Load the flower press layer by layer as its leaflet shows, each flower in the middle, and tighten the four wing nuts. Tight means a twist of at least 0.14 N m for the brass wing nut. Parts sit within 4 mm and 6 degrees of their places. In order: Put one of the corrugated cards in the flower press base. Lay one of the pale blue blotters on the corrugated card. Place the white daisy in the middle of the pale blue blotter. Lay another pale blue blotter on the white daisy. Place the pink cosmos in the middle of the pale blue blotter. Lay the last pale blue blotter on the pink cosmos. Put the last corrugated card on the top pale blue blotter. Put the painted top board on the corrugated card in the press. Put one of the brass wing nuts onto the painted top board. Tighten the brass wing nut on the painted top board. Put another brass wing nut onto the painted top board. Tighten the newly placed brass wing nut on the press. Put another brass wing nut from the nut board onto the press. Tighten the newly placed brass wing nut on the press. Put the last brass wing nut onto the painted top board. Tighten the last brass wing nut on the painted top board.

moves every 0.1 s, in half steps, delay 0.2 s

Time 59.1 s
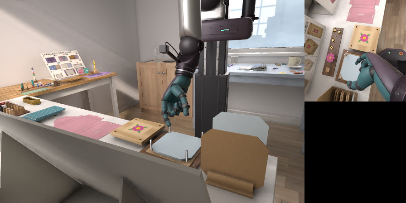C518 R511556378514570430427555541041t515508624i515585625m507543574r490540566l478539559e529418403

R443498431523402549500e535522475
R444502432524404547500
R448506434524404547500
R450512434524404547500
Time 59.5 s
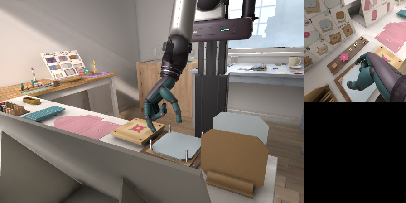C518 R502556369526583450405531503041t515508624i515585625m507543574r490540566l478539559e534420400

R452516435524404547500
R454522439524404547500
R459530442523404549500e493554481
R466532454520416542500e495554482
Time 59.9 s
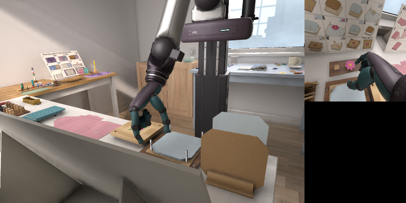C518 R494558358523595478412510453041t515508624i515585625m507543574r490540566l478539559e534425397

R476530467515434532500e498548484
R486520481508458520500e499534490
Re503522492
R499504497
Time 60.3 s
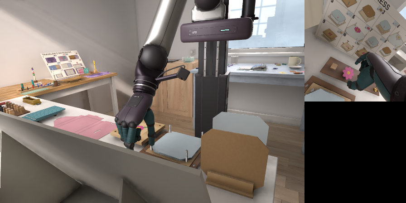C518 R487564351505600498444501417041t515508624i515585625m507543574r490540566l478539559e533434395

hold
R501500503500500500500
hold
hold
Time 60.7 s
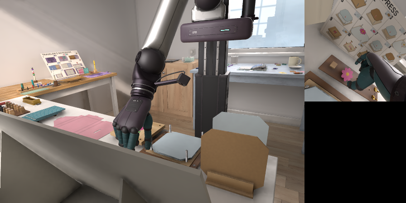C518 R486565349501600500453500412041t515508624i515585625m507543574r490540566l478539559e533436394

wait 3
R501506503
R501516503
R501532503
R502542501
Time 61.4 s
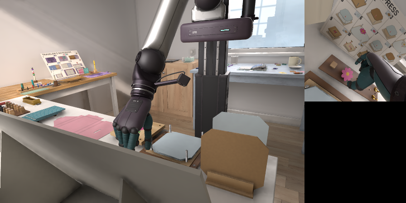C518 R486566350501600500452500412041t515508624i515585625m507543574r490540566l478539559e533436394

R502546501
R502542501
R501532503
R501520503
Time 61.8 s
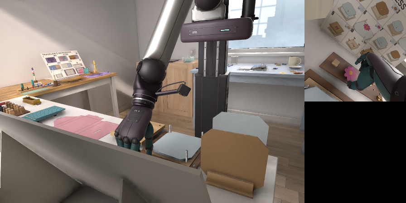C518 R486573349501600500453500412041t515508624i515585625m507543574r490540566l478539559e533444392

R499510502
R499504502
hold
hold
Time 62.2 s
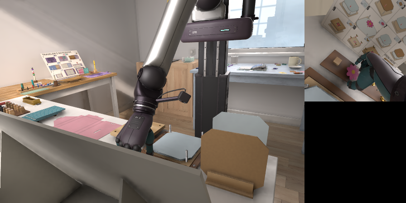C518 R486576349501600500453500412041t515508624i515585625m507543574r490540566l478539559e533446392

hold
Rt500506500i500494500
Rt500502500i500499500
Rt500503500i500497500m500500499r500500499l501500499
Rt500503500i500495500m500500501r499500500l501500500
Rt500504500i500495500r500500501
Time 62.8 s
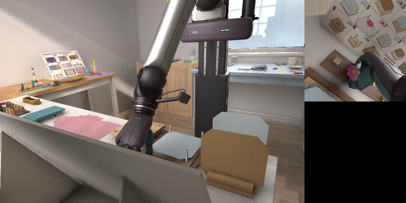C518 R486576349501600500452500412036t515512624i515582625m507543574r490540566l478539559e533447392

Rt500504500i500495500r500500501l500500501
Rt500502500i500497500m500500499r500500499
Rm500500498r500501498l500500498
Rm500500497r500500497
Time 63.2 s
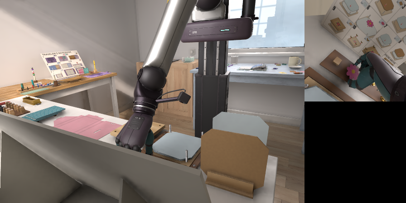C518 R486576350501600500452500412033t515513624i515579626m507543575r490540566l479539559e533447392

R501494503t500504500i501497500r500501498
R502488504
R508476510500502500500
R516466520
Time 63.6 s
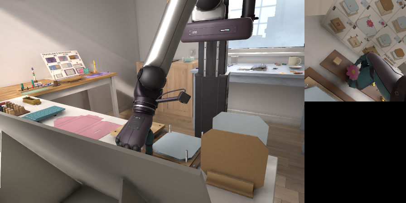C518 R486576350501600500452500412033t515513624i515579626m507543572r490541563l479539558e533446392

R532462535500506500500
R547464553500508500500
R561474564500508500500
R569484574500510500500
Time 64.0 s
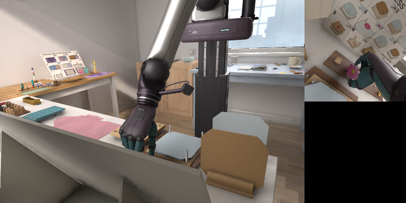C518 R490571353501600500451500413032t515514625i515579626m507543571r490541563l479539558e536442392

R571494578502510501500e584496489
R570500580502510501500
R566508577502508501500
R561514571500508500500
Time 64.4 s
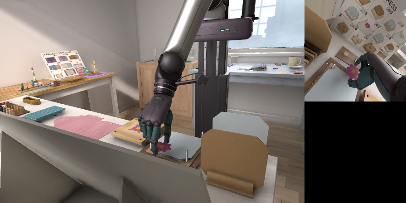C518 R501568364500600500446500416032t515514625i515579626m507543571r490541563l479539558e549438390

R549516556500506500500
R534514539500506500500
R519508522
hold
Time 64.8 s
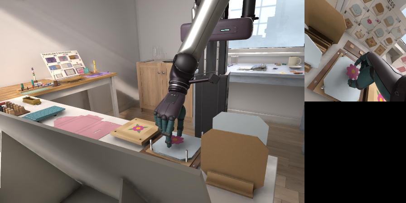C518 R511571375500600500442500418032t515514625i515579626m507543571r490541563l479539558e560440388

hold
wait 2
Rt501503500m500500499r500500499l500501499
hold
hold
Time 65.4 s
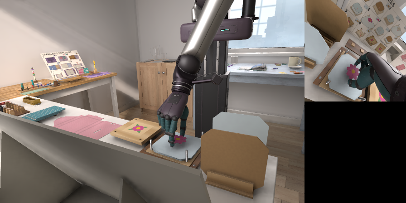C518 R513571377500600500441500419032t515514625i515579626m507543571r490541563l479539558e562441388

hold
R499504502
R496508502i500497500
R496510502t500501500i500499500
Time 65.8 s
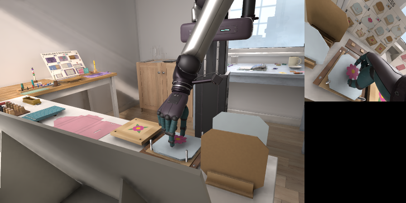C518 R513571377500600500441500419033t516513625i515579626m507543571r490541562l478540557e562441388

R496508502t500499500i500501500
Rt500497500i500503500
R499502502t500495500i500504500
Rt500496500
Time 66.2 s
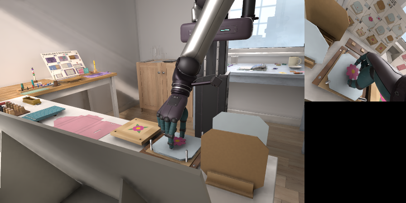C518 R512573377500600500441500419034t516513625i515580626m507543571r490541562l478540557e562443387

Rt500498500i500503500m500500502r500500502l500500501
R501492503m500500503l500500502
R501482503t500501500i500501500r500500502l501499502
R507462497r500500502e512466508
R512446489m500500501e520448513
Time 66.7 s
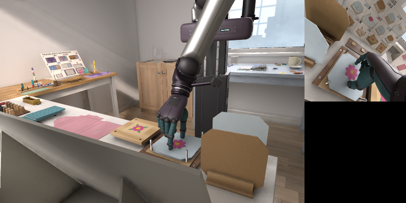C518 R512573377500600500441500419040t516509625i515584626m507543572r490541564l478540558e562443387

R522444481r500499501l500500501
R527450477
R524468482
hold
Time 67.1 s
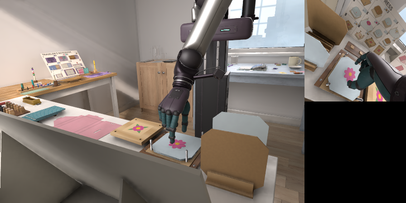C518 R514566375500600500441500419039t515509625i515585626m507543574r490541566l479539559e564436389

R504494498
hold
hold
hold
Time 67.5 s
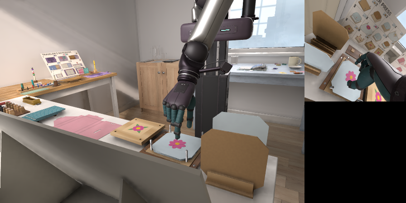C518 R517562372500600500441500419039t515509625i515585626m507543574r490540566l479539560e567431390

Rt499499500i500501500m500500501
Rt499495501i502506501m499501512
Rt500487500i505512500m498511532
Rt500482499i506518499m499539546
Rt500484498i506512499m501559536
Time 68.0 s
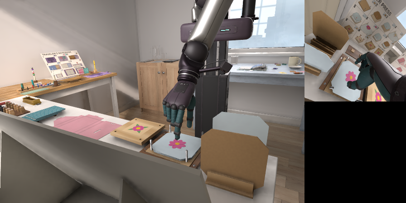C518 R517562372500600500441500419049t515503625i517591626m506544590r490540566l479539560e567431391

Rt500491498i504508498m502543516
Ri502503499m501525501
Rm500510499
hold
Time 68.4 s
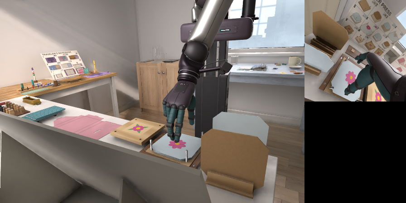C518 R517562372500600500441500419096t515488623i523604625m506598626r490540566l479539560e567431391

R501496503t500511501i500484501m500487500
R502492501m500487500
R506484499t500514500i500487500m500488500
R511474498500498500500t500512500i500488500m500488500
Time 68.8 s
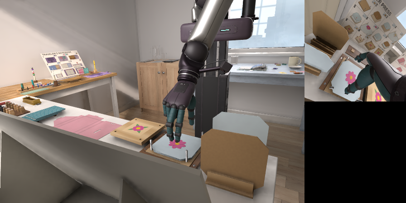C518 R517562372500600500441500419081t515497624i523592625m506594625r490540566l479539560e567431391

R519468496t500514500i500487500m500488500
R525466495500496500500t500514500i500488500m500488500
R529468493t500512500i500488500m500488500
R531468489t500510500i500488500m500488500
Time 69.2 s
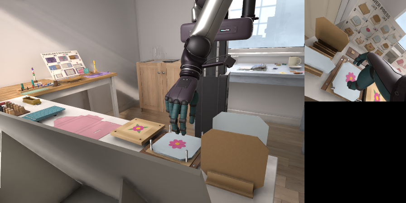C518 R519558371500600500442500419055t515510624i523579625m506582625r490540566l479539560e569428392

R533470490498498499500t500509500i500488500m500488500
R533470490t500509500i500493500m500488500
R533472490500498500500t500510500i500495500m500495500
R534472489500498500500t500506500i500499500m500498500
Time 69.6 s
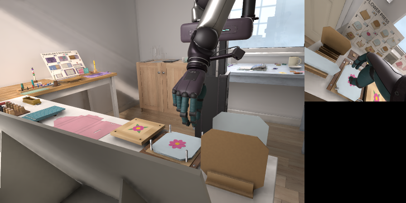C518 R525553369500600500443500418024t515525624i523563625m506565625r490540566l479539560e574421395

R535474490500496500500t500503499i500496499m500497499r500500499l500500499
R535476490t500503500i500498500m500497500r500501500l501500500
R535476490t500503499m500498499
R535476490500498500500t501510498i499496499m500496499r500500498l500500498
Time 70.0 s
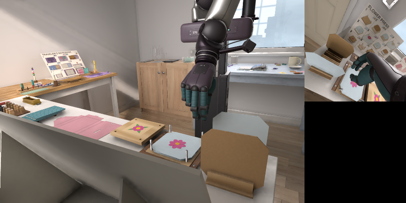C518 R530549367500600500445500417015t515531624i523560625m506561625r490540566l478539559e577418398

R537476488t500501500i500499500m500499500r500499500l499500500
R538478489500498500500t500505499i500497499m500497499r500500499l500500499
R537478488500498500500t499496502i501503501m500502501r500500501l500500501
R538478489500496500500
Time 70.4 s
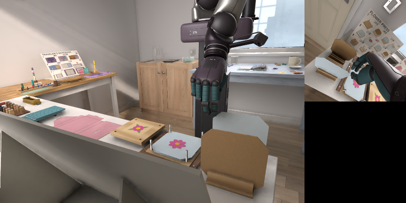C518 R536545365500600500445500416006t516536623i523558625m506558624r490540565l478539559e582414401

R539478488
R539478488t500499500
R539482488498498499500
R537486488
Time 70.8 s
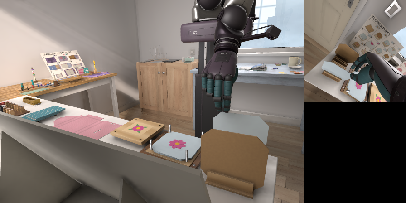C518 R543542362500600500447500415012t515533625i524560626m506560625r490540566l478539559e587411405

R533490490500498500500
R526494493500498500500
R517496497
R508498498
